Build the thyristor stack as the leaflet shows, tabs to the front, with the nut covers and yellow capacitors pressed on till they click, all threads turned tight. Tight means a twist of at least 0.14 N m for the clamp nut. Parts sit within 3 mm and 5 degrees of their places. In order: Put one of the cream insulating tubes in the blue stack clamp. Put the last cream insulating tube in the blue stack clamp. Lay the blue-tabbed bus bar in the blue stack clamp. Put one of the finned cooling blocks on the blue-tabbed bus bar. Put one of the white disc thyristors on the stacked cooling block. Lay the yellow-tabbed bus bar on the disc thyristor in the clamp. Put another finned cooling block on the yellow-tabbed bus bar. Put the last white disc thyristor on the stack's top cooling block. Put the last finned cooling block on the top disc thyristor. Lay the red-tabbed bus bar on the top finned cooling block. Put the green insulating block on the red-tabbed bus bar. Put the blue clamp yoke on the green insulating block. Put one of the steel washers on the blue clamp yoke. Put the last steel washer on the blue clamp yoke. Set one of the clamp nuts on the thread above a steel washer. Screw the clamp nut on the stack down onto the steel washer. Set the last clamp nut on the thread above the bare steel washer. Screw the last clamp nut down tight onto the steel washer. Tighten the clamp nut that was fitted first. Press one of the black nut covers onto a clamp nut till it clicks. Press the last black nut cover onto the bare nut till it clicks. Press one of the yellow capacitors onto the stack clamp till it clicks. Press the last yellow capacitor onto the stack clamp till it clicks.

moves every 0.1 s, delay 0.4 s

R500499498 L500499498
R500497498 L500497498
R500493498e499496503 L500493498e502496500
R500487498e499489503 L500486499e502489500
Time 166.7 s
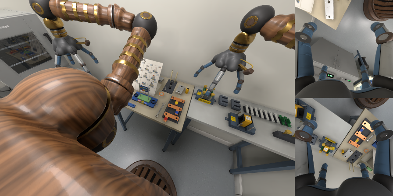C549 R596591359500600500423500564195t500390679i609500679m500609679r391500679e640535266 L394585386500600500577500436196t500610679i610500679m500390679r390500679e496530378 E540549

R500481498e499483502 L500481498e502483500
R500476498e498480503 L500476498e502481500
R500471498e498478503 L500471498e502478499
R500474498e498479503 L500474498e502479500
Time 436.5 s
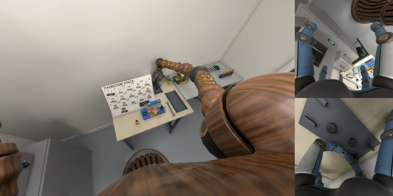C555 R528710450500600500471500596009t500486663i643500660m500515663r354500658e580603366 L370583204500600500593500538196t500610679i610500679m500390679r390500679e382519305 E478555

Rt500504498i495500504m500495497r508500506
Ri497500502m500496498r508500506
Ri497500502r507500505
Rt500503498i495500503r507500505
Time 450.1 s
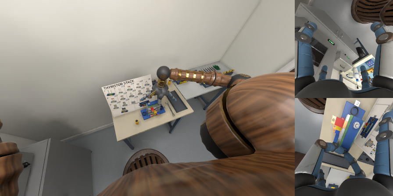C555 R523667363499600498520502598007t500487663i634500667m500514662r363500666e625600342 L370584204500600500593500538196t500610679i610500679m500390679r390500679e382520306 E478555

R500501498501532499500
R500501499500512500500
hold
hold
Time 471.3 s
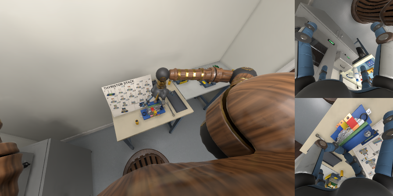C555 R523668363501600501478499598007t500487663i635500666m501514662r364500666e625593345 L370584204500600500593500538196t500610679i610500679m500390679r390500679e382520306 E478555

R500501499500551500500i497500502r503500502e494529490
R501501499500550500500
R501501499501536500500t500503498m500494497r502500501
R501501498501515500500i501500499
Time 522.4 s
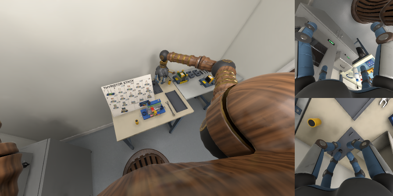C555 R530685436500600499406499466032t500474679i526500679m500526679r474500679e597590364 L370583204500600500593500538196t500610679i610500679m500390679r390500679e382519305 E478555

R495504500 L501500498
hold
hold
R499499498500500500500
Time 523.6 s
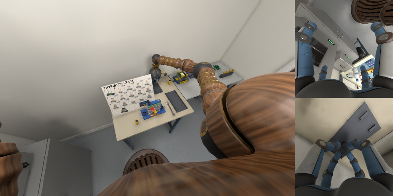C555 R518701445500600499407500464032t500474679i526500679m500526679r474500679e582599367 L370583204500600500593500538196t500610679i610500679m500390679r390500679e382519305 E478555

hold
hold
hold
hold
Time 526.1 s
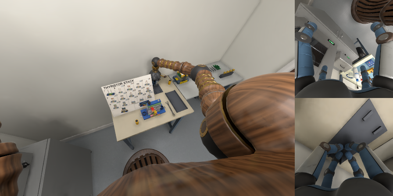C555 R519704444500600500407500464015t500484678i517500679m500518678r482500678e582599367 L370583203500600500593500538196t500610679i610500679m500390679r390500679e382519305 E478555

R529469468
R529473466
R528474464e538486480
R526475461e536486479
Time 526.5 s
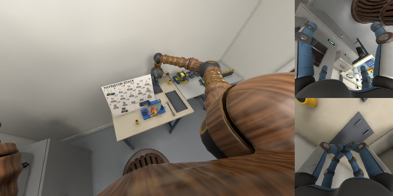C555 R526688438500600501407500464015t500484678i517500679m500518678r482500678e599590363 L370583203500600500593500538196t500610679i610500679m500390679r390500679e382519305 E478555

R524476458e534486478
R521478456
R519478455
R515479454498499500500
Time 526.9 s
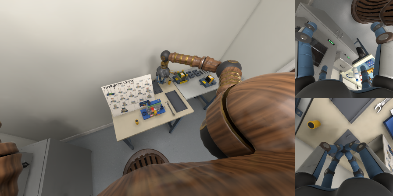C555 R538676424500600501407500464015t500484678i517500679m500518678r482500678e617584354 L370583204500600500593500538196t500610679i610500679m500390679r390500679e382519305 E478555

R511480453e524487478
R507480451
R503481450499500500500
R494482451
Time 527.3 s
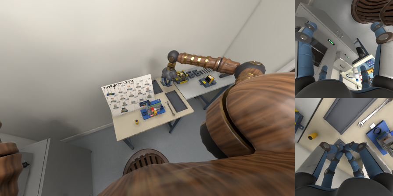C555 R547667405500600501407500464015t500484678i517500679m500518678r482500678e632580342 L370583204500600500593500538196t500610679i610500679m500390679r390500679e382519305 E478555

R484484453
R472487459e491497511
R462491466e483499522
R455497472
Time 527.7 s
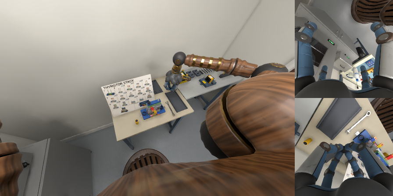C555 R549658385500600501407500463015t500484678i517500679m500518678r482500678e640575333 L370582204500600500593500538196t500610679i610500679m500390679r390500679e382519305 E478555

R454503477
R463509484
R475512490
R488509494
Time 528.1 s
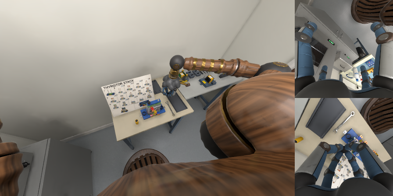C555 R537654369500600501407500463015t500484678i517500679m500518678r482500678e634575340 L369583204500600500593500538196t500610679i610500679m500390679r390500679e382519306 E478555

hold
hold
hold
hold
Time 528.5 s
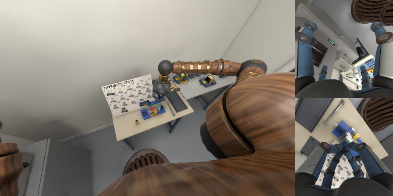C555 R523658362500600500407500463015t500484678i517500679m500518678r482500678e626581348 L370583204500600500593500538196t500610679i610500679m500390679r390500679e382519305 E478555

R500501500i471499481m501473483r528501482
R501502501
R501503500
R501503499
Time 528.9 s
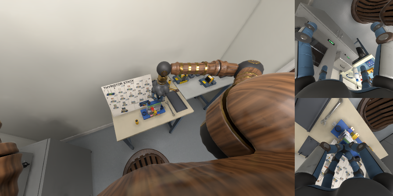C555 R522659362500600500407500463015t500484678i517500679m500518678r482500678e625581348 L370583204500600500593500538196t500610679i610500679m500390679r390500679e382519306 E478555

R500504498
R500504498
R500505499
R500505499
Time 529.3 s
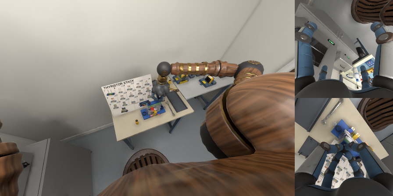C555 R523660363500600500407500463015t500484678i517500679m500518678r482500678e626581348 L370583204500600500593500538196t500610679i610500679m500390679r390500679e382519305 E478555

R500504499
R500505499
R500507499
R500509499
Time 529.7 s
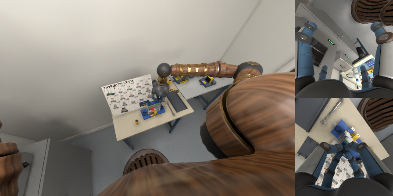C555 R523662363500600499407500463015t500484678i517500679m500518678r482500678e626583347 L370583204500600500593500538196t500610679i610500679m500390679r390500679e382519306 E478555

R500510500
R500512500
R500514499
R500500500
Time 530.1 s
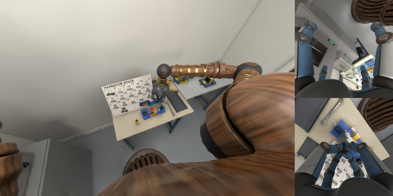C555 R523663363500600500407500463015t500484678i517500679m500518678r482500678e626583348 L370583204500600500593500538196t500610679i610500679m500390679r390500679e382519306 E478555

hold
hold
Ri471500480m499472482r527500482
hold
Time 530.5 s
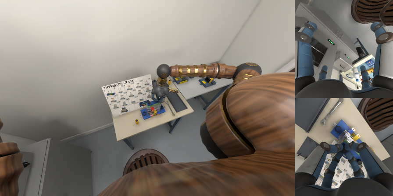C555 R523663364500600500407500463015t500484678i517500679m500518678r482500678e626583349 L369583205500600500593500538196t500610679i610500679m500390679r390500679e382520307 E478555

hold
R500499499
R500498499
R500498499
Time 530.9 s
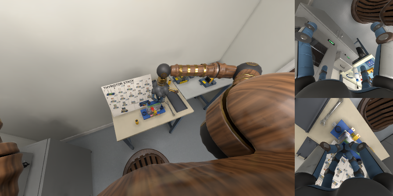C555 R523663363500600499407500463015t500484678i517500679m500518678r482500678e626583348 L370583204500600500593500538196t500610679i610500679m500390679r390500679e382519306 E478555

R500498499500500500500
hold
hold
R500497499t500514492i478500486m500479487r521500487
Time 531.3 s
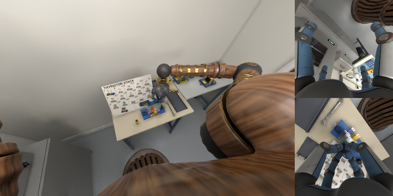C555 R523662363500600499407500463015t500484678i517500679m500518678r482500678e626583347 L370583204500600500593500538196t500610679i610500679m500390679r390500679e382519306 E478555

Rt500505497i492500496m500492496r508500496
R500496499t500499500i501500500m500501500r499500500
R500493500500501500500t500499500i501500500m500501500r499500500
R503486503502506501500t500499499i501500499m500501499r499500499
R506480506504512502500t500498499i501500499m500502499r498500499
R511484512504516503500t500494500i506500500m500506500r494500500
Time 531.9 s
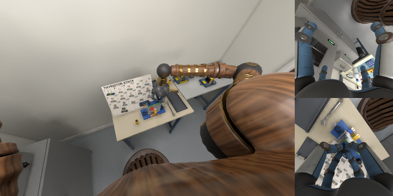C555 R523662363500600499407500463017t500482679i519500679m500520679r481500679e626583347 L370583204500600500593500538196t500610679i610500679m500390679r390500679e382519305 E478555

R515491518504517504500t500488501i512500500m500511501r488500501
R518498521504518504500t500486501i514500500m500513501r487500501
R518502522505518504500m500509501
R517504522505518505500
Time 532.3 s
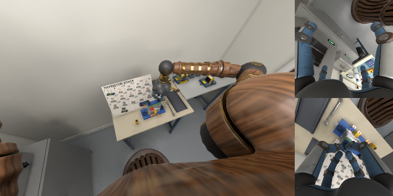C555 R525656366497600504402498478022t500480678i521500679m500522678r479500678e630581344 L370583204500600500593500538196t500610679i610500679m500390679r390500679e382519305 E478555

R517505521504518505500e514511480
R517506521504518506500r499500500e510512481
R516507521504518506500
R517507520504518506500
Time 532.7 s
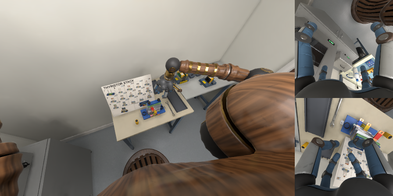C555 R533656377492599511400492505048t500466679i534500678m500534679r467500679e637585335 L370583204500600500593500538196t500610679i610500679m500390679r390500679e382519305 E478555

R517508520504518507500
R516508520504517507500
R516508520503517507500
R516509520503518507500
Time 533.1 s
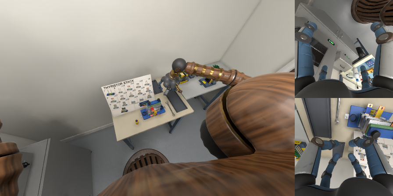C555 R540659387488597519407482531048t500466679i534500679m500534679r466500679e641592326 L370583204500600500593500538196t500610679i610500679m500390679r390500679e382519306 E478555

R516509520503518508500
R516509520503517509500e501520482
R516510520503517509500
R516510519502517509500
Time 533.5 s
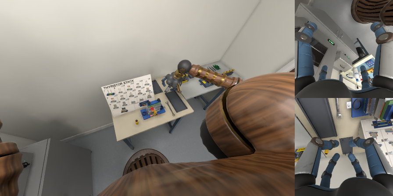C555 R547663397483595527421471554048t500466679i534500679m500534679r466500679e643601317 L370583204500600500593500538196t500610679i610500679m500390679r390500679e382519306 E478555

R516510520502516509500
R515510520502516509500
R514510520501516510500
R514510520501516511500
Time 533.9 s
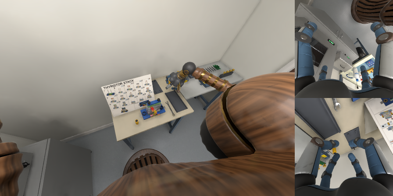C555 R554668406478591534442460571048t500466679i535500679m500534679r466500679e643610309 L369583204500600500593500538196t500610679i610500679m500390679r390500679e382519306 E478555

R515511520502516511500
R514512520501516510500
R513511521501516511500e488519495
R512512521501516511500
